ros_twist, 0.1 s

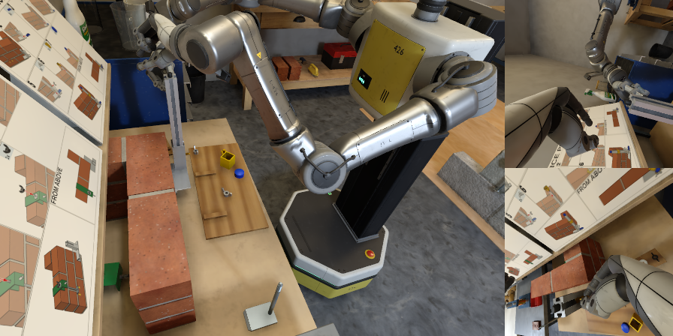R 729 -101 326, -24 94 -24, 66 -2 -75, 0, tips 17 42 134, 17 60 135, 7 49 68, -11 47 60. L 786 -27 437, 68 -36 -64, 6 89 -44, 9, tips 16 -32 134, 16 -69 136, 7 -47 80, -11 -43 71. Base. Camera 774 637 732, -28 -66 -70, -95 31 9

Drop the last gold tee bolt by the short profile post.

right_twist: {linear: {x: 0.005, y: -0.002, z: -0.271}, angular: {x: 0.00, y: 0.00, z: 0.00}}
right_gripper: {position: 0.000}
right_thumb: {thumb_x: 0.000, thumb_y: 0.000, thumb_z: 0.000}
right_index: {index_x: 0.000, index_y: 0.000, index_z: 0.000}
right_middle: {middle_x: 0.000, middle_y: 0.000, middle_z: 0.000}
right_ring: {ring_x: 0.000, ring_y: 0.000, ring_z: 0.000}
left_twist: {linear: {x: 0.000, y: 0.000, z: 0.000}, angular: {x: 0.00, y: 0.00, z: 0.00}}
left_gripper: {position: 0.009}
left_thumb: {thumb_x: 0.000, thumb_y: 0.000, thumb_z: 0.000}
left_index: {index_x: 0.000, index_y: 0.000, index_z: 0.000}
left_middle: {middle_x: 0.000, middle_y: 0.000, middle_z: 0.000}
left_ring: {ring_x: 0.000, ring_y: 0.000, ring_z: 0.000}
cmd_vel: {linear: {x: 0.000, y: 0.000}, angular: {z: 0.00}}
